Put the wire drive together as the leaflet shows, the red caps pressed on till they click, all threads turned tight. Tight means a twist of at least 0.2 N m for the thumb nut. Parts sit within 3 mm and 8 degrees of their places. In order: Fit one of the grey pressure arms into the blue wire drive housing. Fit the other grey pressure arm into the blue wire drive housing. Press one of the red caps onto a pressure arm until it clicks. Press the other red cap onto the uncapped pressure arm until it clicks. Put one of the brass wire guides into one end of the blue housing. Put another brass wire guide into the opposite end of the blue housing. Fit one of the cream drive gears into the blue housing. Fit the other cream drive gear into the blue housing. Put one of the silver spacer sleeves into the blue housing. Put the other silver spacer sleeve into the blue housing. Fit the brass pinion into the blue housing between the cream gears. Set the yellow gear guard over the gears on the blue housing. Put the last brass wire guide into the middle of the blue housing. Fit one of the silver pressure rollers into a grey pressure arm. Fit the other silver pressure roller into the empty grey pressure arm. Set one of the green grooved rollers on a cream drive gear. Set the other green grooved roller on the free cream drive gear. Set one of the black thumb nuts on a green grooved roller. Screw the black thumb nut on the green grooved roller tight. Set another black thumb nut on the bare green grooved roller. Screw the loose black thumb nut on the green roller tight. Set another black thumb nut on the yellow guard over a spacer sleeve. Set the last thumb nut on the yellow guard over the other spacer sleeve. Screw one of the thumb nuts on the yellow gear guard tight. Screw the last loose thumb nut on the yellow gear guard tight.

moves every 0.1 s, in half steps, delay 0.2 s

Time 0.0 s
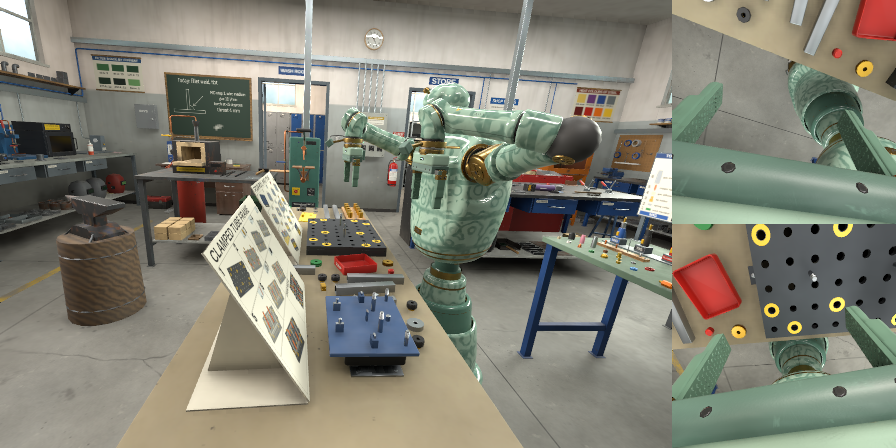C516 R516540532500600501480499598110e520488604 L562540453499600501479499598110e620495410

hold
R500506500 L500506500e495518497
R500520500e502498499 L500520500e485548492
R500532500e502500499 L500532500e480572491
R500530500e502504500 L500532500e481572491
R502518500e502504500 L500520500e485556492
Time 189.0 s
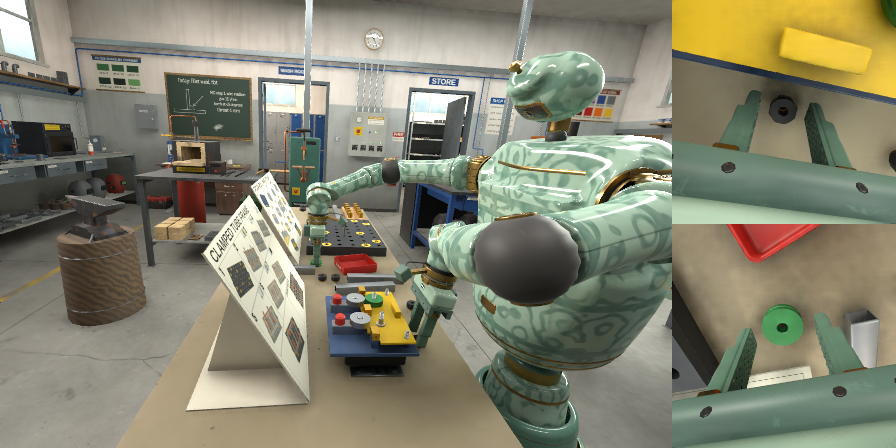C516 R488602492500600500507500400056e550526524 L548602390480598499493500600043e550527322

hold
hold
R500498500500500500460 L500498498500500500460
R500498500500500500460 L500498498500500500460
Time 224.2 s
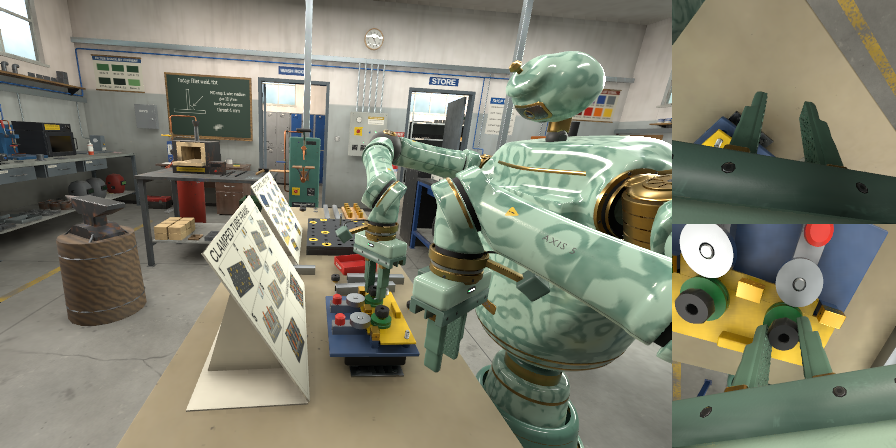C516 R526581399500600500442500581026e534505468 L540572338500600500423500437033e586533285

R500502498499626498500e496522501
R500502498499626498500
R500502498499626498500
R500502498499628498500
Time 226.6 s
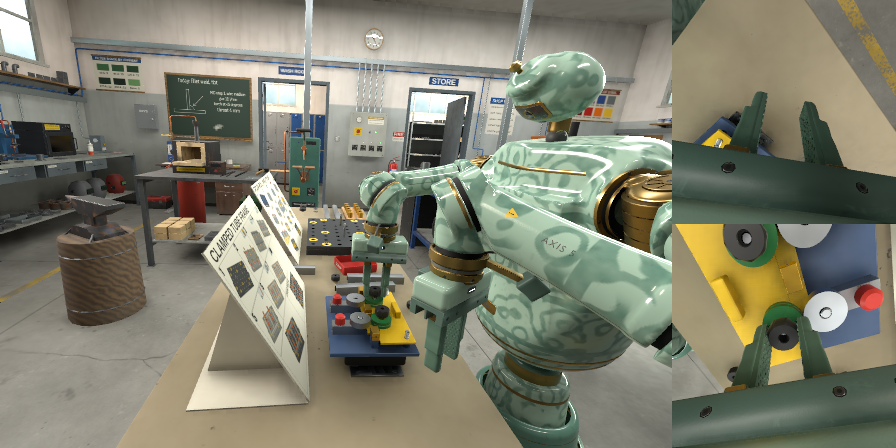C516 R525581399499600500400499503026e533533471 L540572338500600500423500437033e586534285

R500496498500386500500
R500496498500376500500
R500496500500376502500
R500498502500376502500
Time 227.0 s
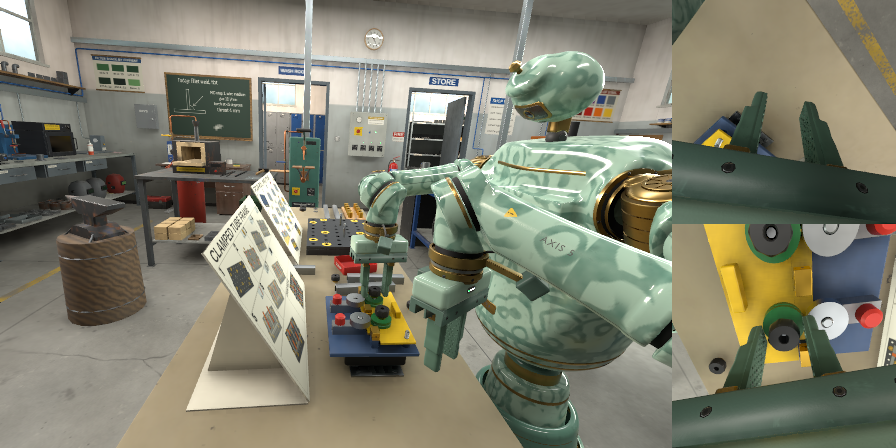C516 R525581399500600500404500470036e533532471 L540572338500600500423500437033e586534285

R502498500500374500500
R500498500500376500500
R500498500500376502500
R500498500500376502500e500478500
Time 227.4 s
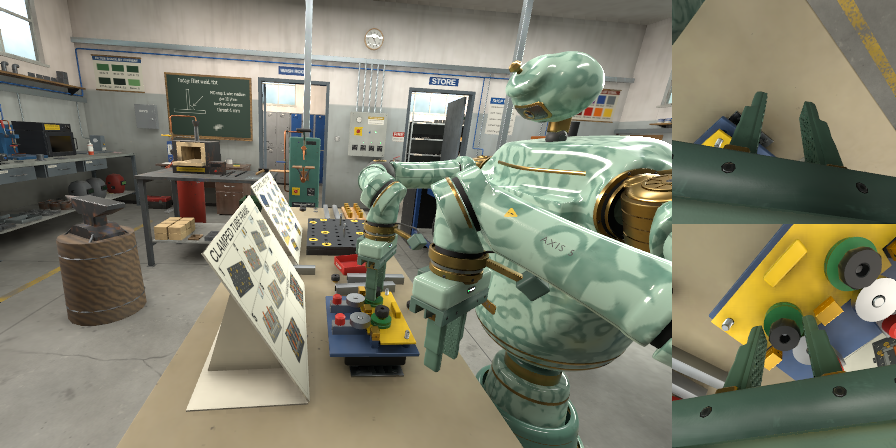C516 R525580399500600500463500407036e532525471 L540572339500600500423500437033e586534285

R502498500500374500500
R502498500500374500500
R500498500500374502500
R502498500500376502500
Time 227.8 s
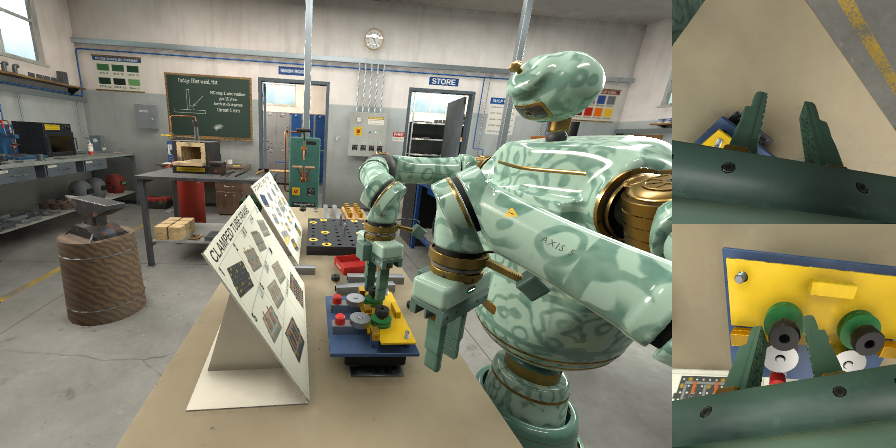C516 R525580399500600500549500413036e532520471 L540572338500600500423500437033e586534285

R502498500500376500500
R502498500500376500500
R500498500500376500500
R500500500500376502500
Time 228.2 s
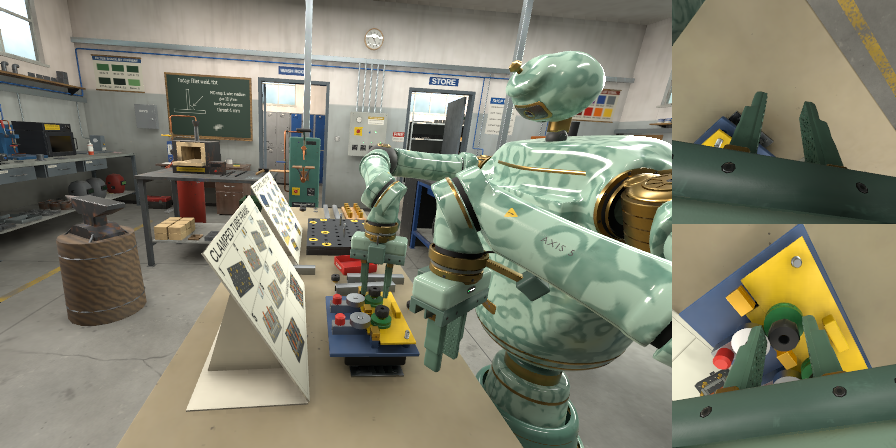C516 R525580399500600500596500473036e533514470 L540572338500600500423500437033e586534285

R500498500500376502500
R500498500500376500500
R500498500500376500500e501494496
R500500500500376502500
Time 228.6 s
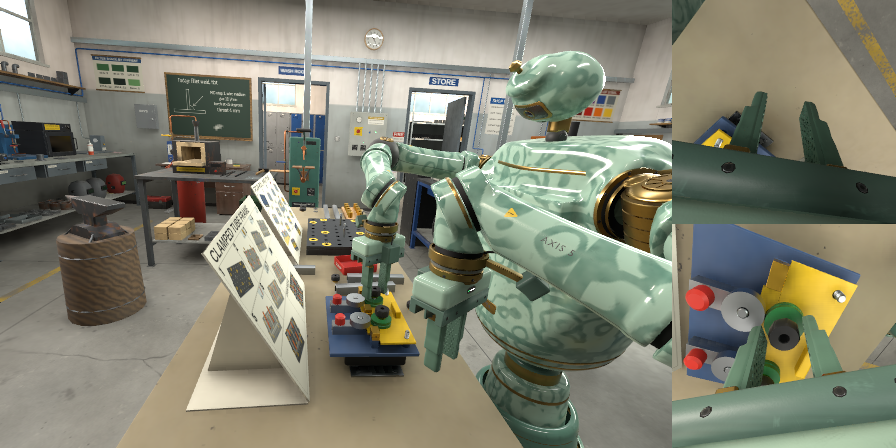C516 R525580399499600500574500567036e533510469 L540572338500600500423500437033e586534285

R502500500500374502500
R502498500500376502500
R502498500500376500500
R502498500502382500500
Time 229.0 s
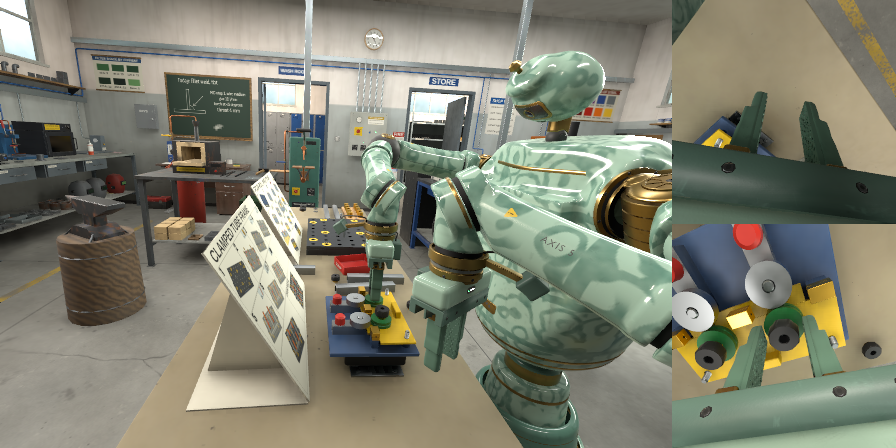C516 R525581399500600500504500600036e533508469 L540572339500600500423500437033e586534285

R500498500501424502500
R500498500500470502500
hold
hold
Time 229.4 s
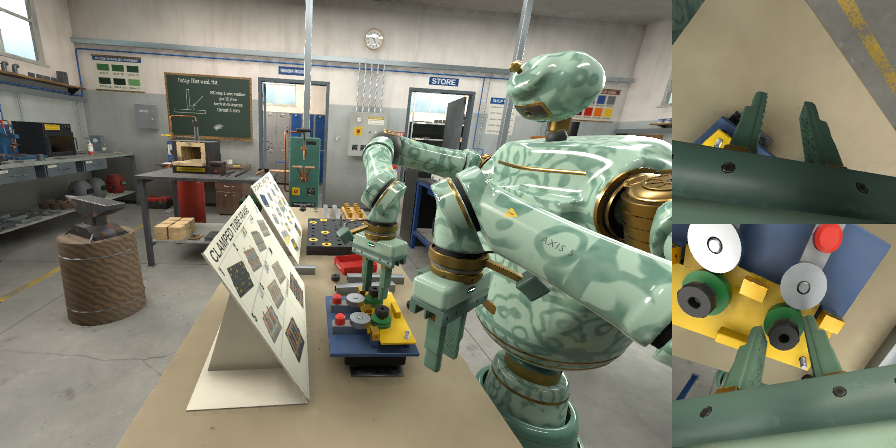C516 R525580399499600500433500574036e534505468 L540572338500600500423500437033e586534285

R502500500500550498464
R502500500500600498500
R500500500500624498500
R500500500500624498500
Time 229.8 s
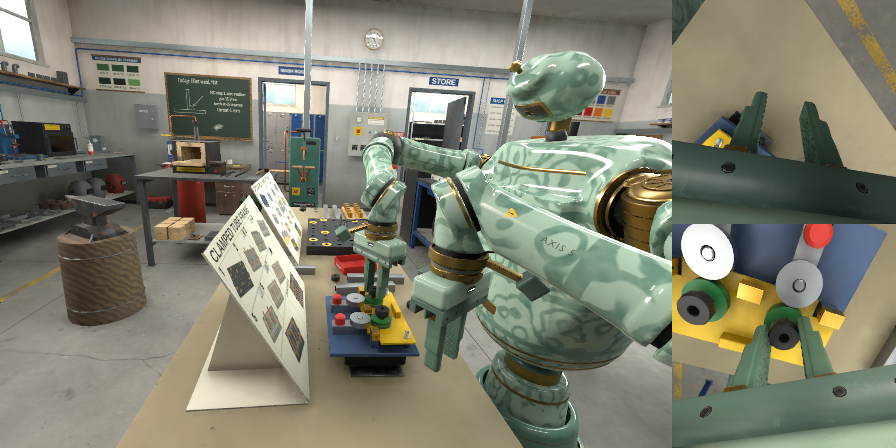C516 R525580399500600500451500587026e534505468 L540572338500600500423500437033e586534285

R500500500500626498500
R500500500499626498500
R500500500499626498500e496522507
R500500500500624500500
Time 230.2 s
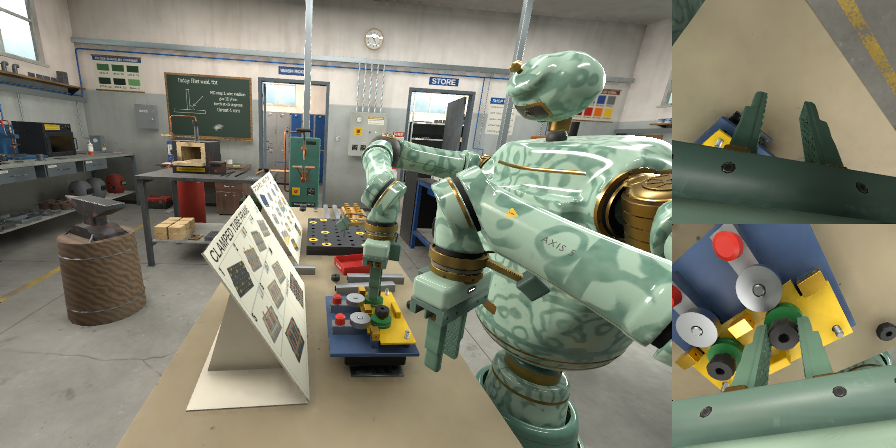C516 R525580399500600500527500596026e534507469 L540572339500600500423500437033e586534285

R500500500500624500500
R500500500499626498500
R500500500499626498500
R500500500500624498500
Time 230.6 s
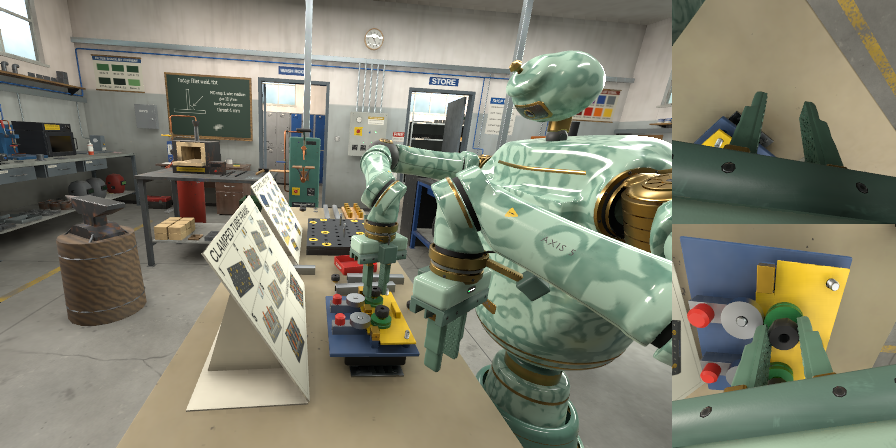C516 R525580399500600500596500529026e533511469 L540572338500600500423500437033e586534285

R500500500500624498500e497530503
R500500500499626498500
R500502500499626498500
R500502500499626498500
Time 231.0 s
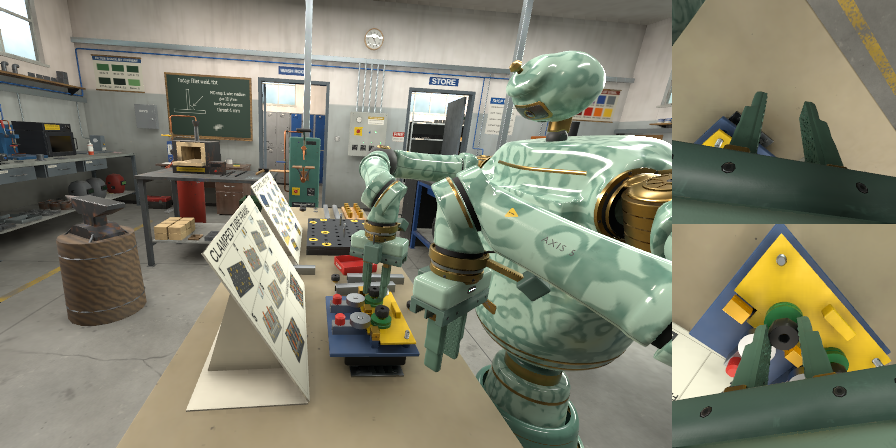C516 R525580399499600500582501443026e532515470 L540572338500600500423500437033e586534285

R500502500499624498500
R500502500499624498500
R500502500499626498500
R500502502498626500500
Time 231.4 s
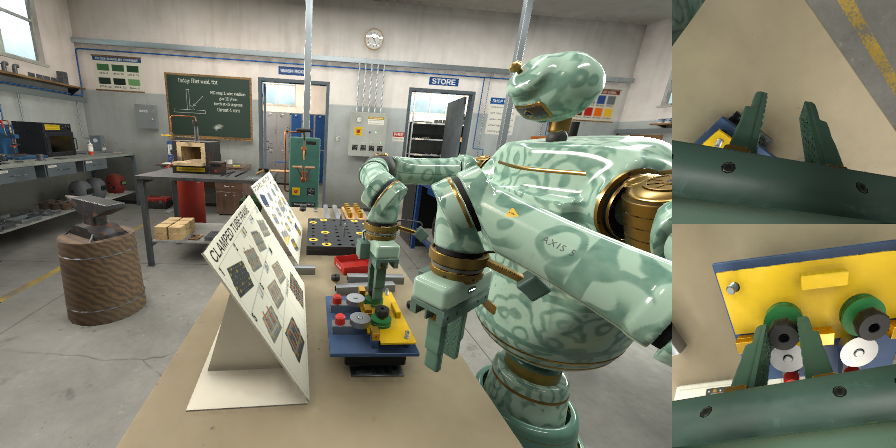C516 R525580399500600500507500400026e532521471 L540572338500600500423500437033e586534285

R500502502498624500500
R500502502498624500500
R500502502498624500500
R500502502498624500500e504542499
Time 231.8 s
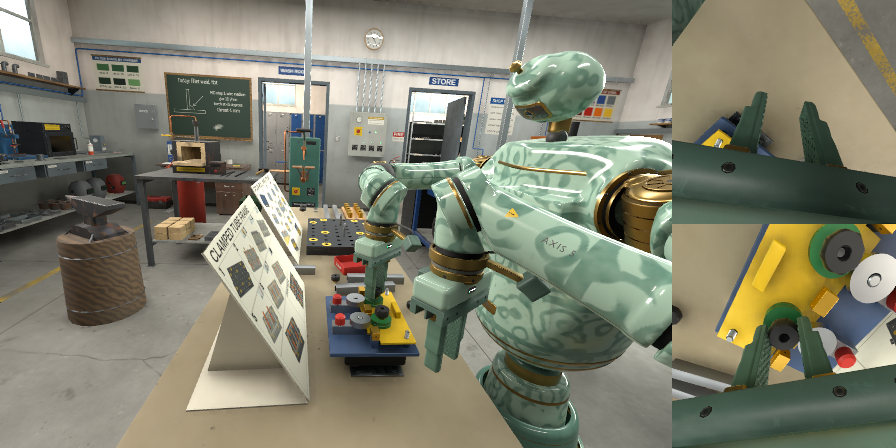C516 R525580399500600500426500433026e532526471 L540572338500600500423500437033e586534285

R501502502500624500500
R501502502500608500510
R501502502498526500509
R501502502498434500500
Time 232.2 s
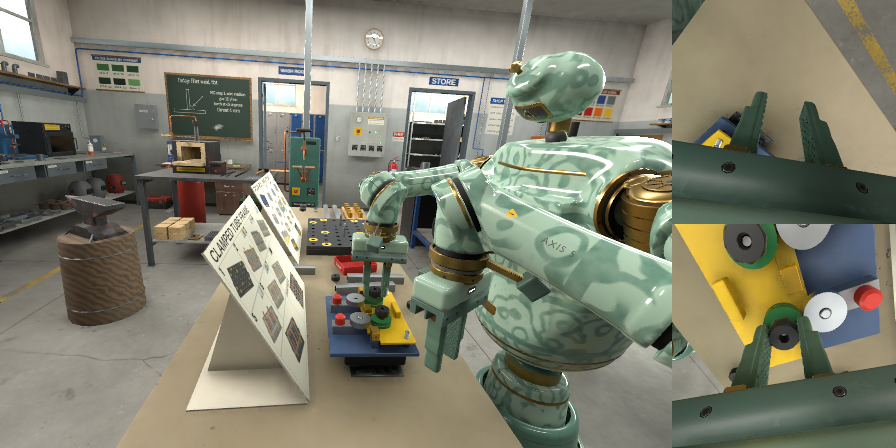C516 R525580399499600500401499514026e533533471 L540572338500600500423500437033e586534285

R500498500500384500500
R500498498500376500500
R502498499500376500500
R502498500500376502500
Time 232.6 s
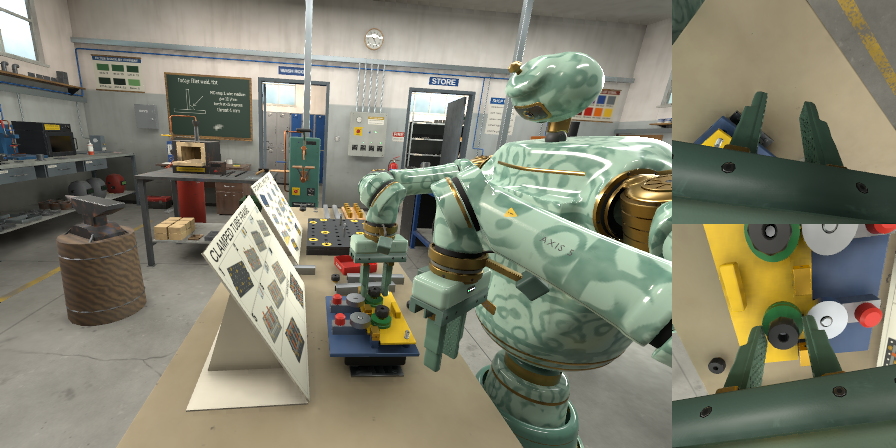C516 R525581399500600500404500471035e533532471 L540572339500600500423500437033e586534285

R500498500500376502500
R500498500500374500500
R502498500500374500500
R502498500500376502500
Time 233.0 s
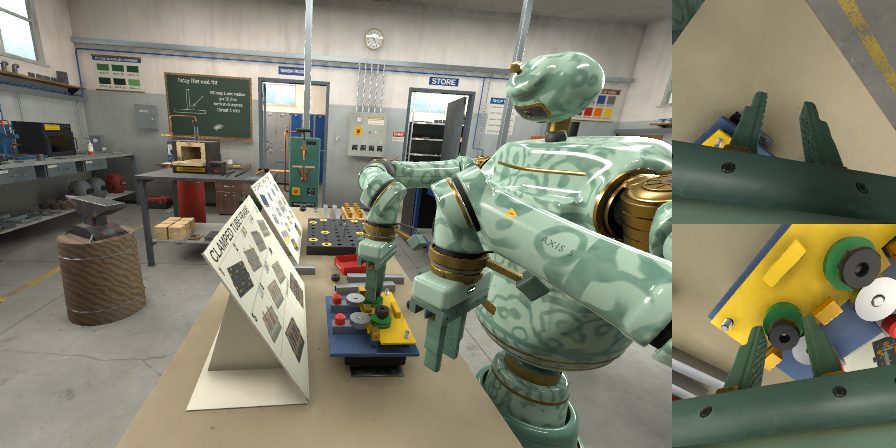C516 R525581399500600500452500412035e532525471 L540572339500600500423500437033e586534285

R502498500500376502500e500482498
R500498500500376500500
R500500500500376500500
R500500500500374500500
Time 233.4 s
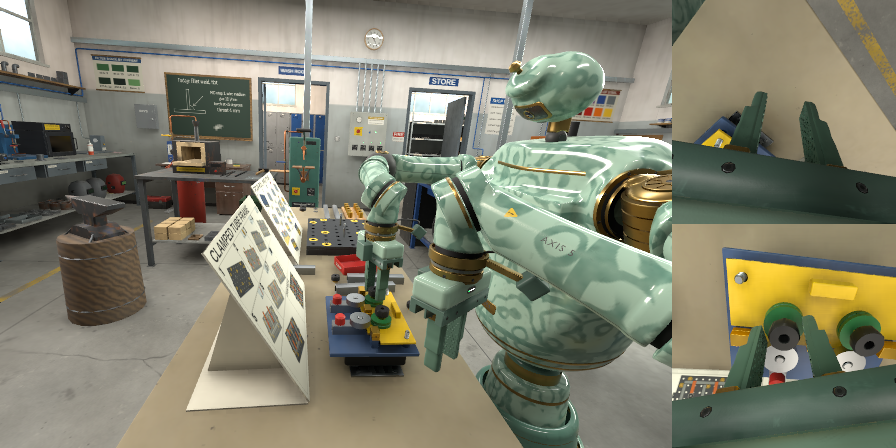C516 R525581399500600500539500408035e532519471 L540572338500600500423500437033e586534285

R502498500500374502500
R502498500500376502500
R502498500500376500500
R500498500500376500500
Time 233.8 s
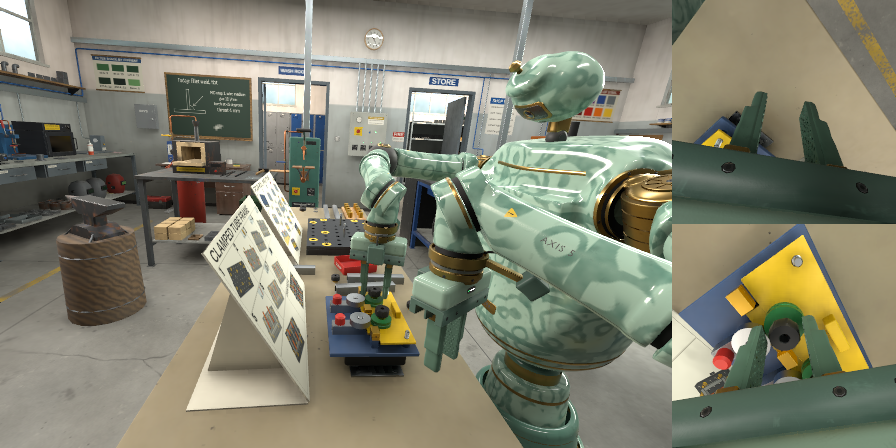C516 R525581399499600500599501484035e533514470 L540572338500600500423500437033e586534285

R500498500500374500500
R500498500500374502500
R502500500500374502500
R502498500500376500500
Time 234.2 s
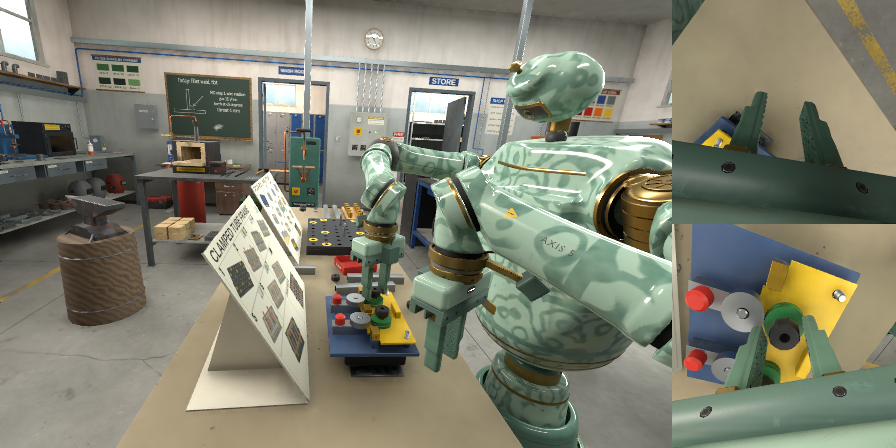C516 R525581399500600500574500567035e533510469 L540572338500600500423500437033e586534285

R500498500500376500500
R500498500500374500500
R500500500500374502500
R502500500500382502500
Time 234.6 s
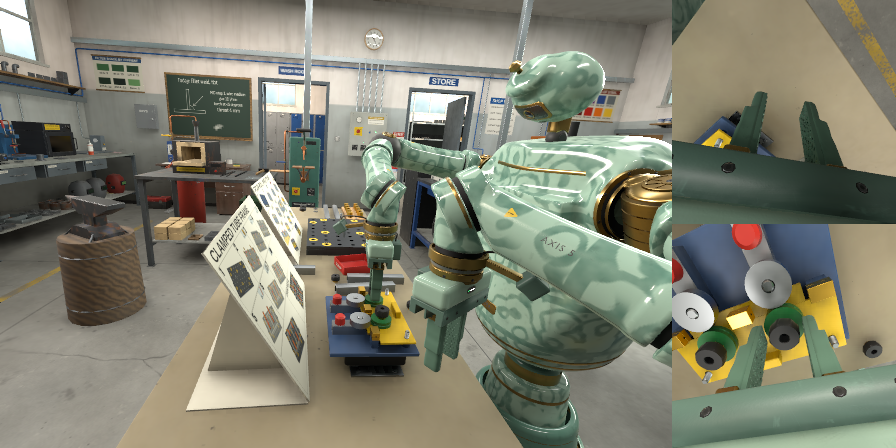C516 R525581399500600500505500600035e534507468 L540572338500600500423500437033e586534285

R502498500500426500500
R502498500502472500500
hold
R500500500500500500500
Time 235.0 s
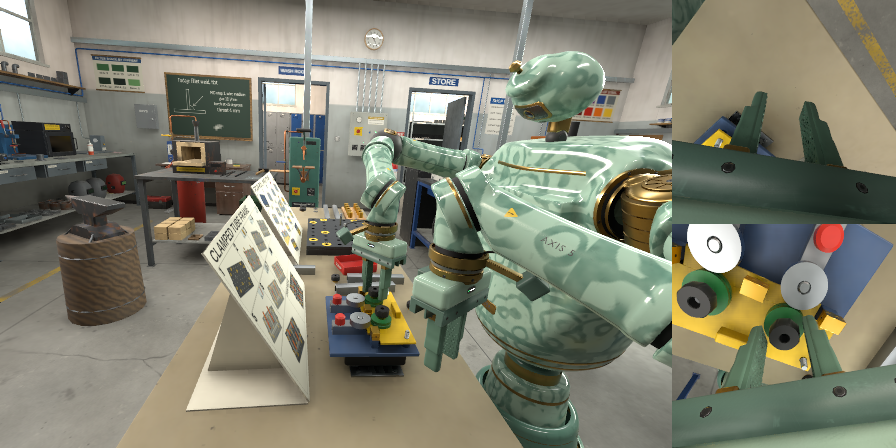C516 R525581399500600500433500575035e534504468 L540572338500600500423500437033e586534285

hold
hold
R501498502500550500465e497512503
R502498500500600500500
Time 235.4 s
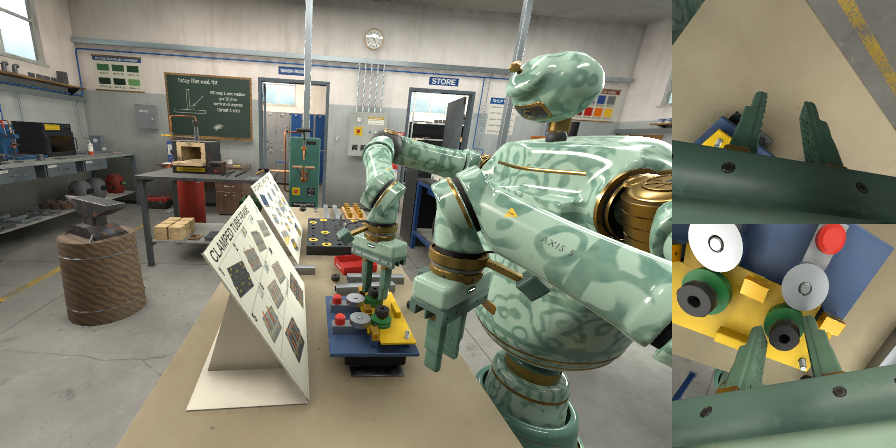C516 R525581399500600500433500574035e534504468 L540572338500600500423500437033e586534285

R502500500500624500500
R500500500500624498500
R500500500499624498500
R502500500498624500500
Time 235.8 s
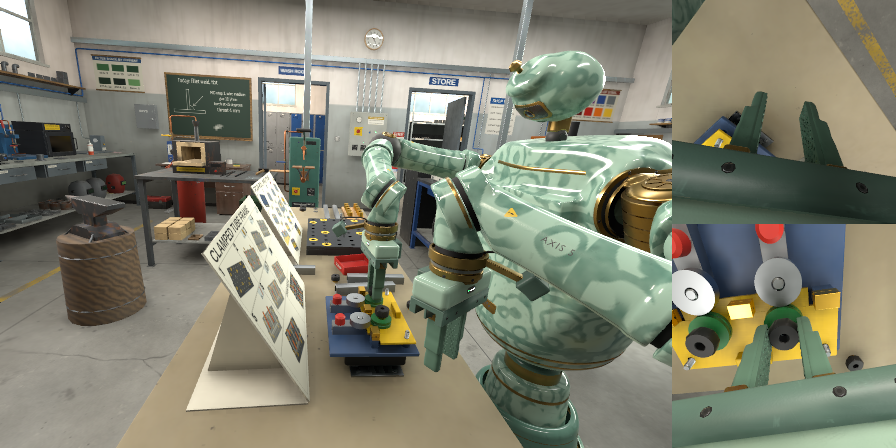C516 R525581399499600500494500600026e534507468 L540572339500600500423500437033e586534285

R500500500500624500500
R500500500499624498500
R500500500498626500500
R500500500500624500500
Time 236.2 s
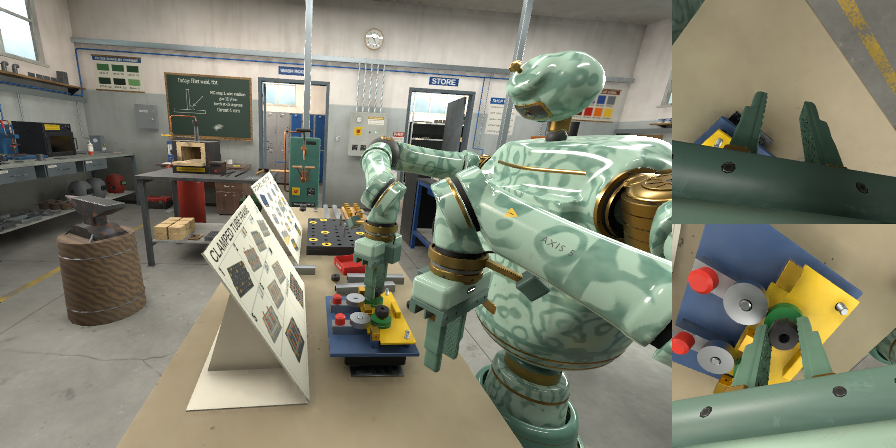C516 R525581399500600500566500575026e533509469 L540572338500600500423500437033e586534285

R500500500500624498500
R500500500499626498500e496528507
R500500500499626498500
R500500500499624498500
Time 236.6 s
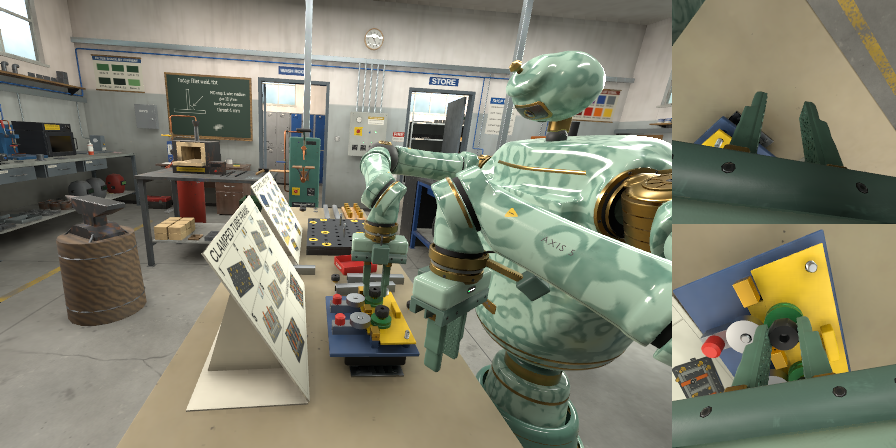C516 R525581399500600500600500496026e533512470 L540572339500600500423500437033e586534285

R500502500499624498500
R500502500499624498500
R500502500499624498500
R500502500499626498500
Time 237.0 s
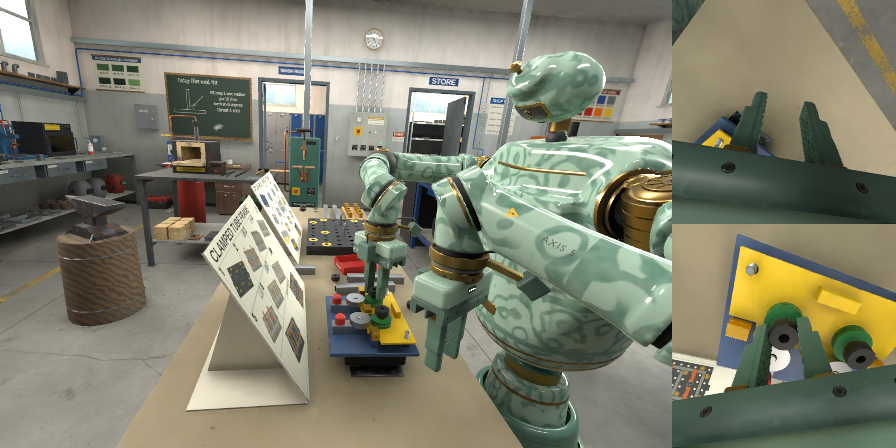C516 R525581399499600500558501419026e532517471 L540572338500600500423500437033e586534285

R500502500499626498500e501536504
R500502502499624498500
R500502502499624498500
R500502502498624500500
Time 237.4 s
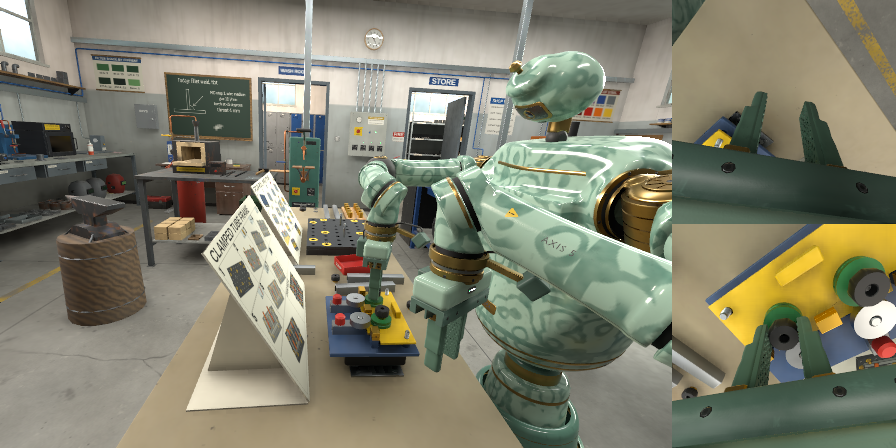C516 R525581399500600500462500407026e532523471 L540572338500600500423500437033e586534285

R500502502498626500500
R500502502498626500500
R500502502500626500500
R501502502500610500510
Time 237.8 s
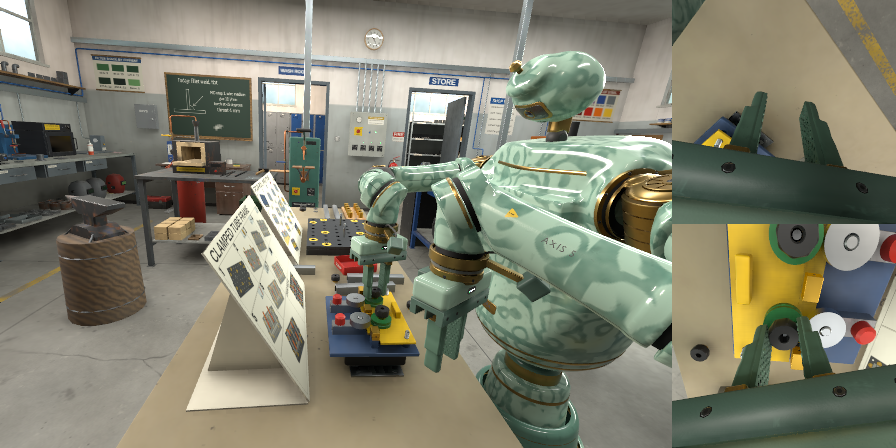C516 R525581399500600500404500471026e533529471 L540572338500600500423500437033e586534285

R501502502498524500500e502516500
R502502500498434500500
R500498500500384500500
R500498500500376502500
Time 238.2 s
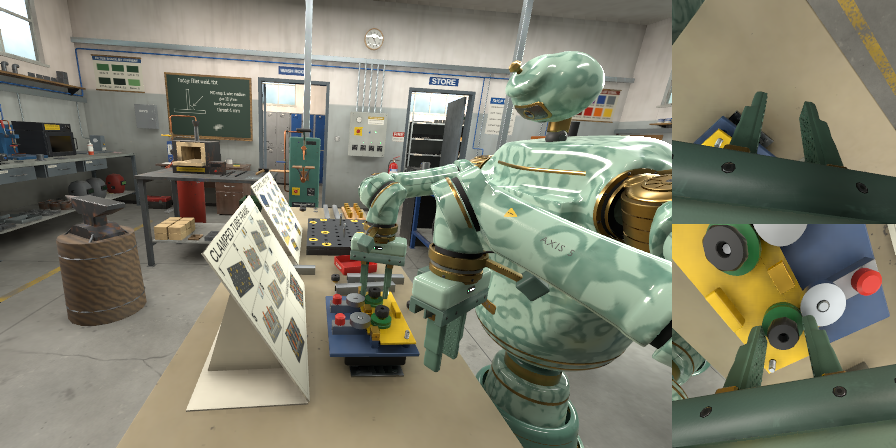C516 R525581399500600500403500522036e533534471 L540572339500600500423500437033e586534285

R502498500500376502500
R502498500500374500500
R500498500500376500500
R500498500500374502500
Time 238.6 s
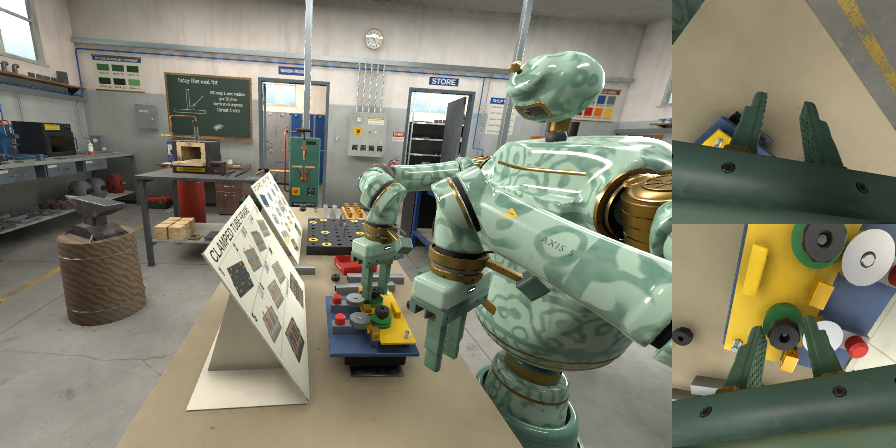C516 R525581399500600500426500433036e532528472 L540572339500600500423500437033e586534285

R500498500500376502500
R502498500500376502500
R502498500500376500500e500482498
R502498500500376500500
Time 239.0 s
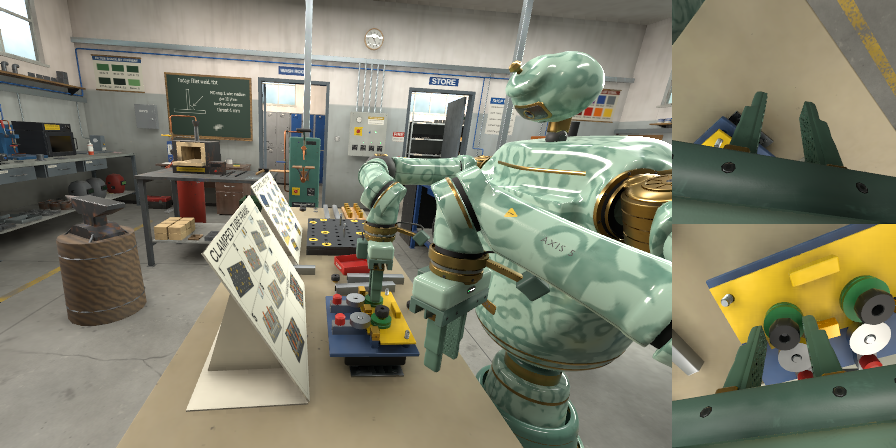C516 R525581399500600500507500400036e532521471 L540572338500600500423500437033e586534285

R500498500500376500500
R500500500500376502500
R500498498500374502500
R502498499500392500464
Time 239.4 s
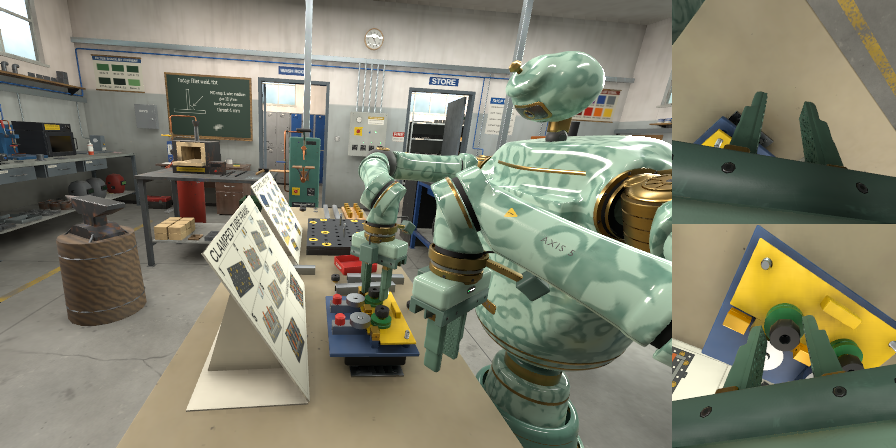C516 R525581399500600500582500443036e532517471 L540572338500600500423500437033e586534285

R500498500500468500500
R500500502498556500500
R500500502498602500500
R500500502500612498500
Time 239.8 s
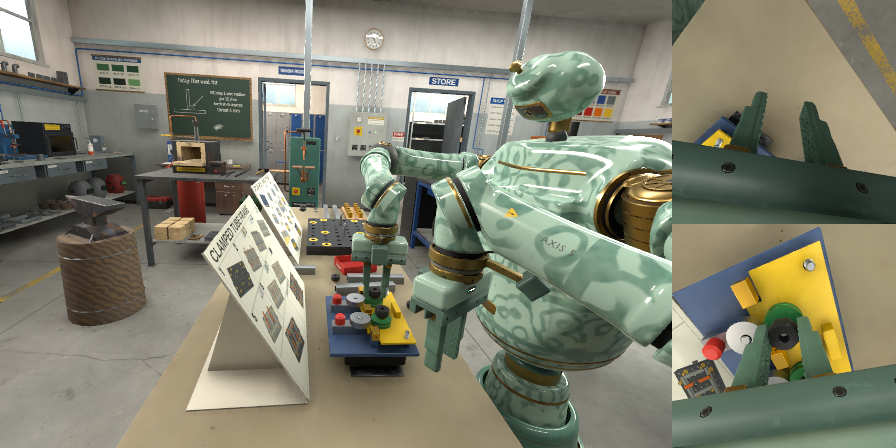C516 R525581399500600500599500486026e533513470 L540572338500600500423500437033e586534285

R502500500500612498500
R502500500500610498500
R502500500499610498500e499530504
R502500500499612498500
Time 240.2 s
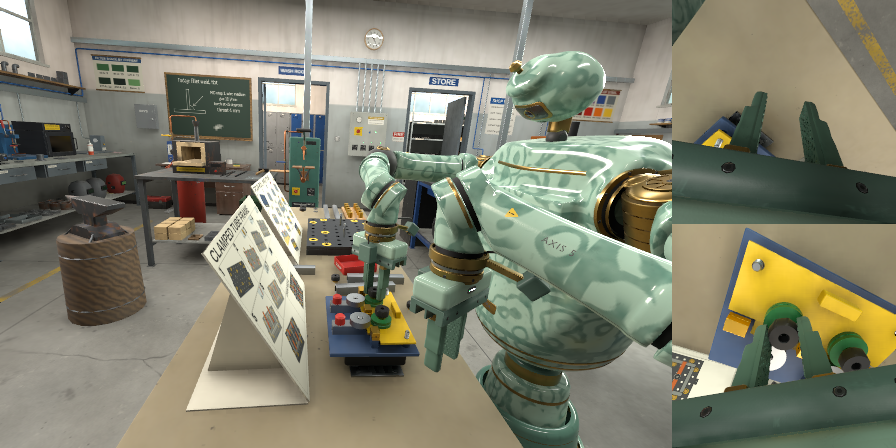C516 R525581399499600500560501420026e532516470 L540572338500600500423500437033e586534285

R501500502499612498500
R502500500499612498500
R502500500499612498500
R502500500499610498500
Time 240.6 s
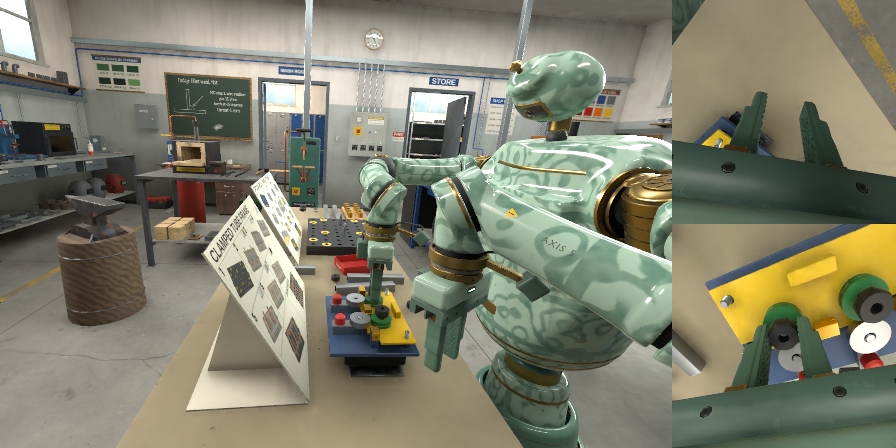C516 R525581399499600500494500400026e532522471 L540572338500600500423500437033e586534285

R502500500498610500500
R501500502500612500500
R501500502500616500500
R501500502500608498500e503534495
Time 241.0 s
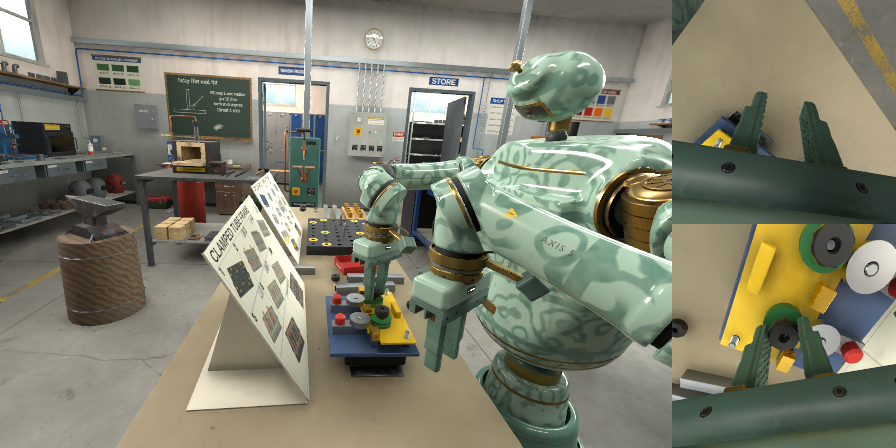C516 R525581399500600500419499441027e532527471 L540572338500600500423500437033e586534285

R502500500500568500500
R500500500500530500500
R500500500500508500500
hold
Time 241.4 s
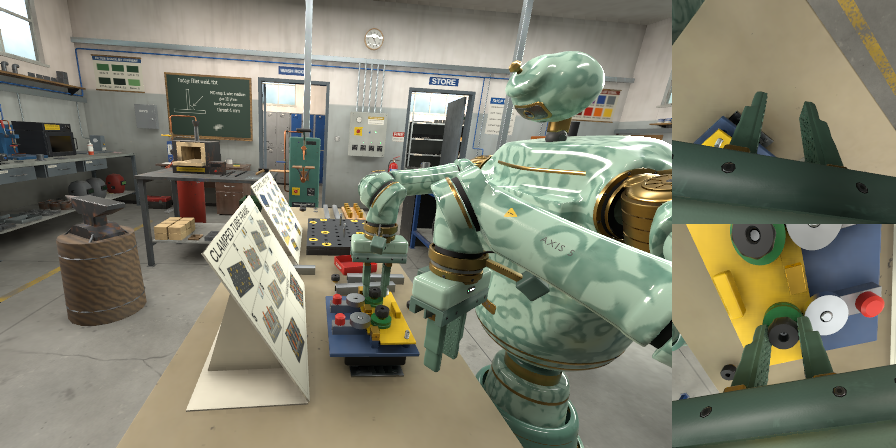C516 R525581399500600500400500497026e533532471 L540572339500600500423500437033e586534285

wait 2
R500500500500544500500
R500500500500582500500
R500500500500566500500
R500500500500526500500
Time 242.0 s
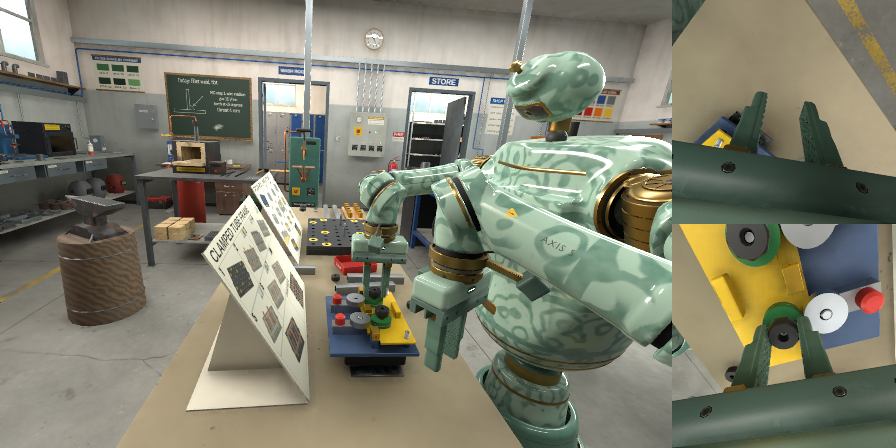C516 R525581399500600500400500508027e533533471 L540572338500600500423500437033e586534285

hold
hold
R500500500500504500510
R500500500500504500507
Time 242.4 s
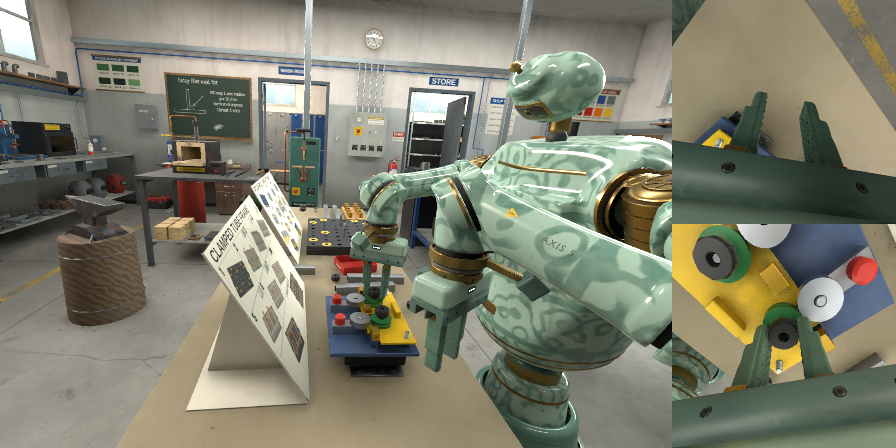C516 R525581399500600500406500535026e534535471 L540572338500600500423500437033e586534285

hold
hold
R502496500
R502482500
R500462502 L501500504500498500510
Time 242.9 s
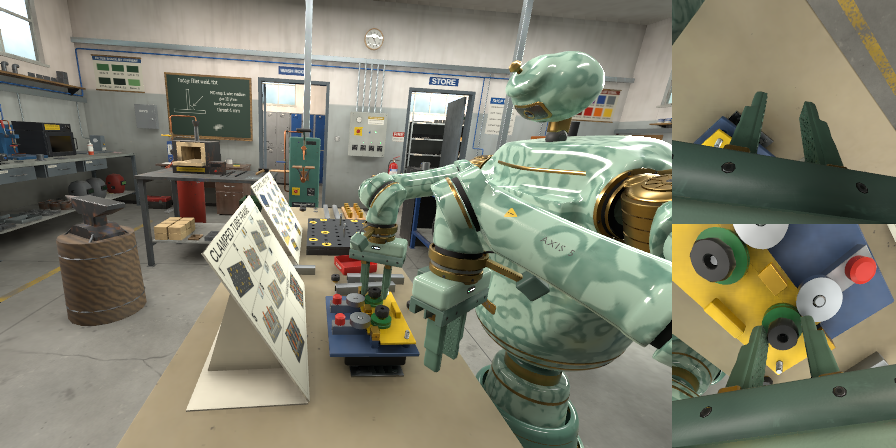C516 R525581399500600500407500537033e534535471 L540572338500600500423500437033e586534285

R496446517 L505502522500490500500
R490444541 L508504545500478500500
R480456575 L513510581500454500500
R473474603 L517514609500432502500
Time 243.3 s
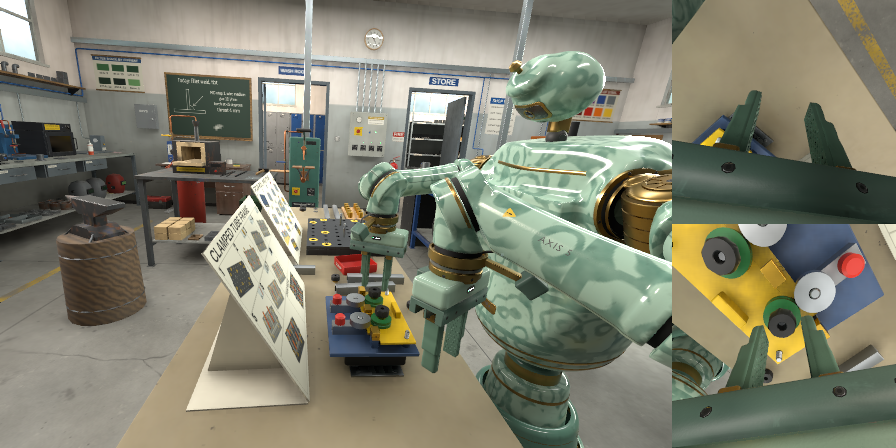C516 R525574400500600500407500537033e533531472 L540572340500600500424500435043e585534286

R471490619 L520516622500412502500
R471500621 L520516620501400502500
R470506622 L521516616501394502500
R471510621 L520514612501396502500
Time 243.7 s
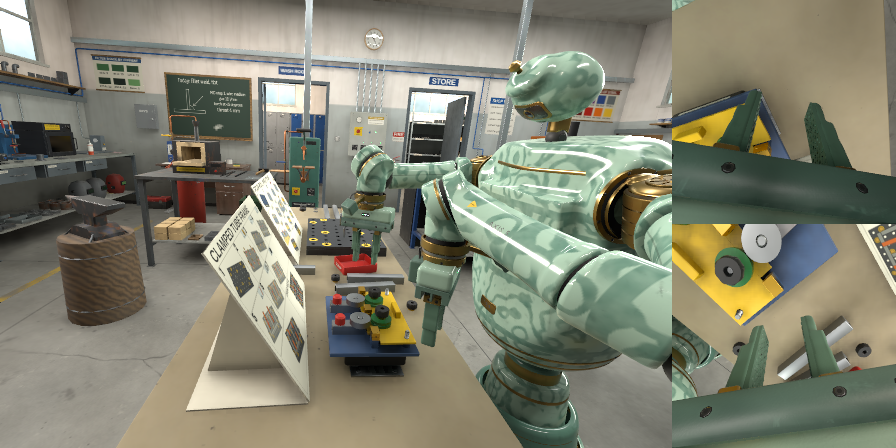C516 R520568419500600500407500537033e534527489 L543575360500600499460500408043e571533295

R471512619502498500500 L519514609501394502500e431478590
R474510609 L519514608501394502500e440478597
R480508584 L519514609501394502500e445474600
R486504556 L518514611501394502500e453472610
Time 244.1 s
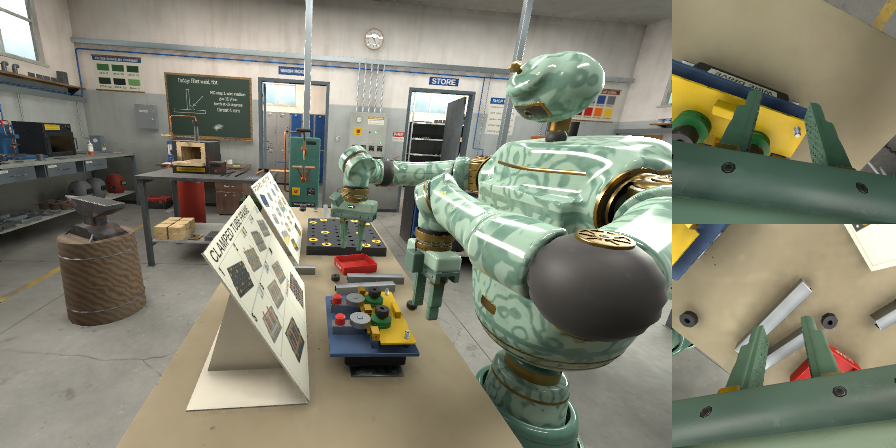C516 R514570441500600499407500537033e541527510 L547578381500600499524500403043e555528312

R495502530 L521518616503396503500
R498500510 L520522622503400503500
L521530618504412501500
L518534605504428501500
